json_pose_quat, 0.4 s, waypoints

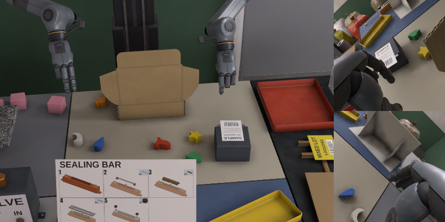R 519 -240 261, 0 0 -100, 99 13 0, 96, tips 17 -13 122, 29 106 123, 6 107 125, -13 40 67. L 462 312 144, -1 0 -100, -100 -2 1, 23, tips 17 -19 123, 26 -73 125, 6 -43 74, -13 -40 66. Base. Camera 2010 1 1256, -79 5 -61, 8 100 -2
{"right": {"position": [0.519, -0.240, 0.261], "rotation": [0.002, 0.659, 0.752, -0.001], "gripper": 0.096, "thumb": [0.017, -0.013, 0.122], "index": [0.029, 0.106, 0.123], "middle": [0.006, 0.107, 0.125], "ring": [-0.013, 0.040, 0.067]}, "left": {"position": [0.462, 0.312, 0.144], "rotation": [0.004, 0.713, -0.701, -0.005], "gripper": 0.023, "thumb": [0.017, -0.019, 0.123], "index": [0.026, -0.073, 0.125], "middle": [0.006, -0.043, 0.074], "ring": [-0.013, -0.040, 0.066]}, "base": [0.000, 0.000, 0.000]}

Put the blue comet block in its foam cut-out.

{"right": {"position": [0.519, -0.241, 0.260], "rotation": [0.001, 0.659, 0.752, -0.001]}, "left": {"rotation": [0.004, 0.713, -0.701, -0.006], "index": [0.026, -0.074, 0.125], "middle": [0.006, -0.043, 0.075]}, "base": [0.096, 0.000, -0.004]}
